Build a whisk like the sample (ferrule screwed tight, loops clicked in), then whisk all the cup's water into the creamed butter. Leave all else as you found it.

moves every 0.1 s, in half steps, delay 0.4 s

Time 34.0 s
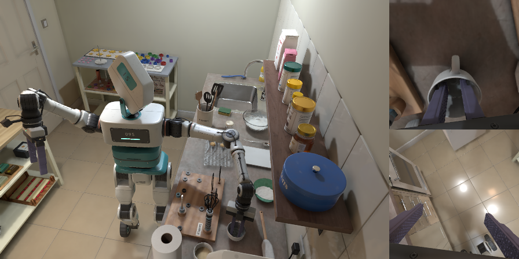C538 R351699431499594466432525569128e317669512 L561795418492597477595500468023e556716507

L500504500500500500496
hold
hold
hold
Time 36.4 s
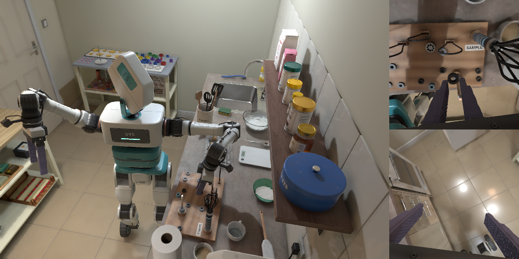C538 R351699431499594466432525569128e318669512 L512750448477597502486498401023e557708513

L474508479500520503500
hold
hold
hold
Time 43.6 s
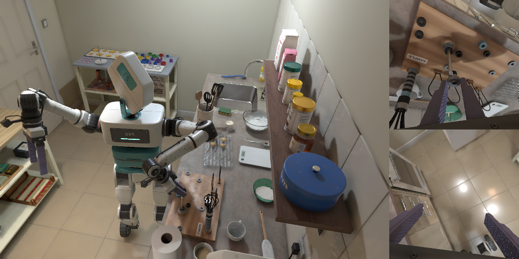C538 R351699430499594466432525569128e318669512 L497754448549584522461499592026e522684481

L498528501
L501554502
L501576502
L500580500498500501500
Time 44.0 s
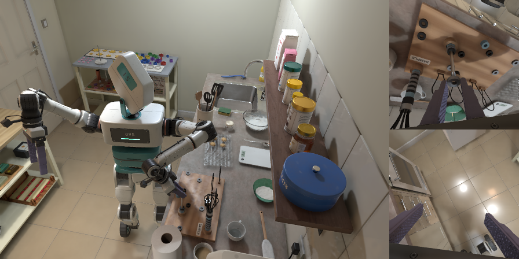C538 R351699431499594466432525569128e318669512 L497755447549584520462500592026e521685480

L500572500e499526486
L500556500e496518488
L500540500
L500522500
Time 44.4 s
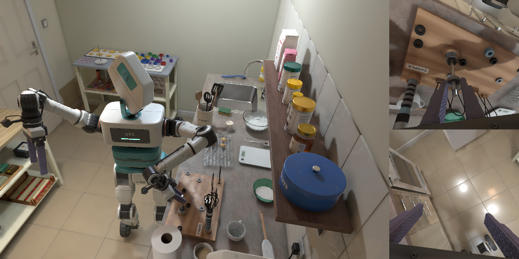C538 R351699430499594466432525569128e318669512 L497768447550584521462500592026e521689477

hold
hold
L500500500500500500514
hold
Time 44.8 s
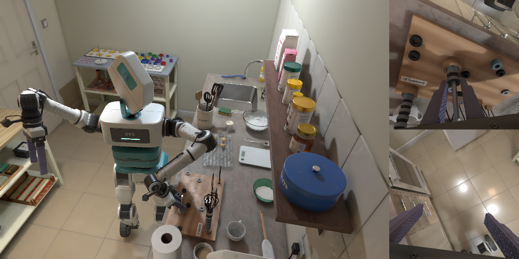C538 R351699430499594466432525569128e317669512 L497779447549585520462500592026e521694474

hold
hold
hold
hold
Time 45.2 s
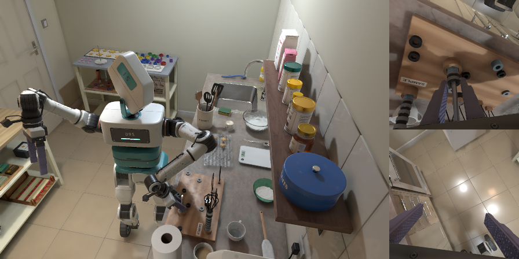C538 R351699430499594466432525569128e317669512 L497779447549585520462500592026e521695474

hold
hold
L530502513493500518496
L556508525486500538500
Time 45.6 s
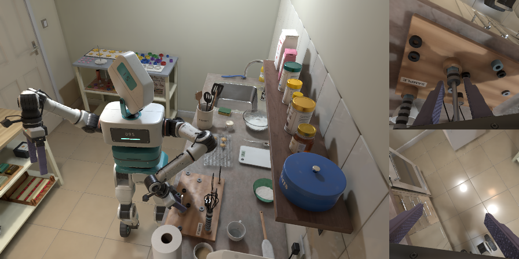C538 R351699430499594466432525569128e317669512 L497779447549585520462500592040e521695474

L553516538480500547500
L530524540480500547500e622566623
L499536536484500542500e587572602
L479548528486500535500
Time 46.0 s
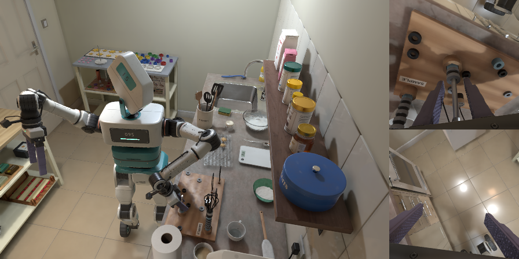C538 R351700430500594466432525569128e317669512 L501780449541589517462500592040e526695478

L480546517491500524500
L493538508495500514500
L498524501
L500508500
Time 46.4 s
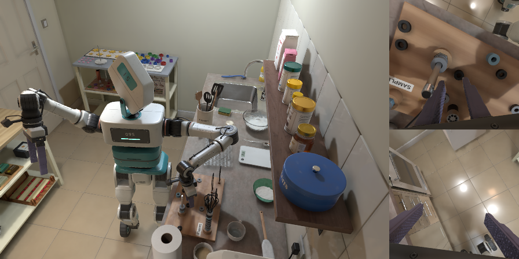C538 R351699431499594466432525569128e318669512 L505786457509600504462500592036e553707503

hold
hold
L502500499500498500482
hold
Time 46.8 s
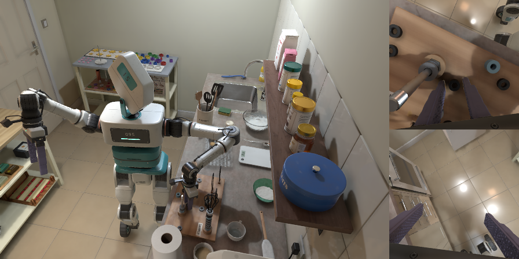C538 R351699430499594466432525569128e318669512 L504793458500600500462500593036e557713510

L500500500500500500500
hold
hold
hold
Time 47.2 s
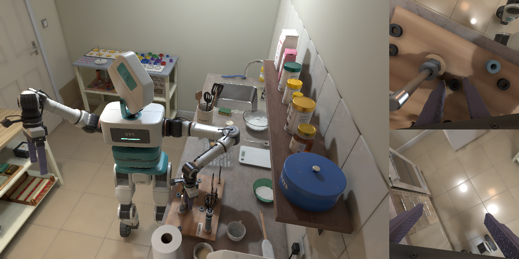C538 R351699430499594466432525569128e318669512 L504793458500600500461500592036e557713510

hold
hold
L499466498
L498432497
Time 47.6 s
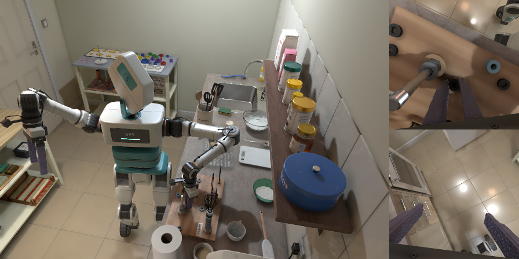C538 R351699430499594466432525569128e318669512 L504793458500600500462500592022e557713510

L494414492
L492406486
L490402483e485460484
L488406484e481454482
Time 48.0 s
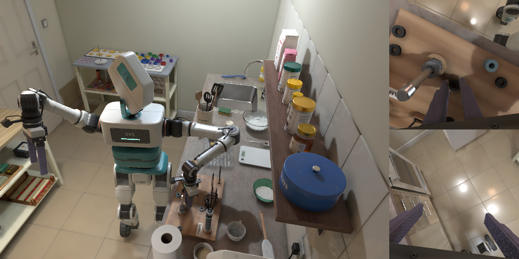C538 R351699430499594466432525569128e318669512 L504788458500600500462500592022e557713510

L486418481e480458480
L484434475e476464475
L478464467e473470468
L474490462
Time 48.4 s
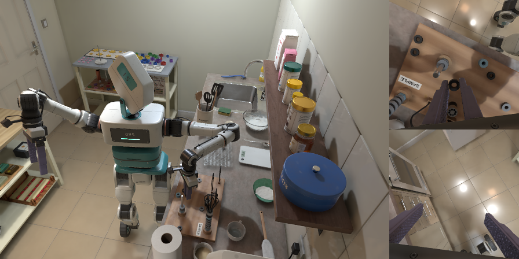C538 R351699430499594466431524569128e318669512 L502767455500600500462500592022e555707509

L482502473
hold
hold
hold
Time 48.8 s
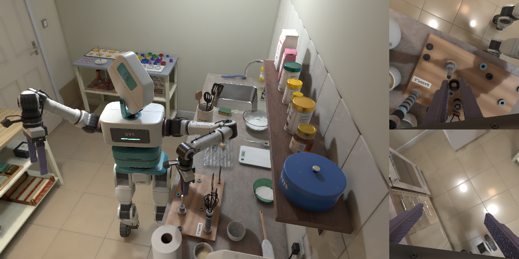C538 R351699431499594466432525569128e318669512 L497756449500600500462500592022e550698503

L499512498
L499526498
L500550500
L500570500
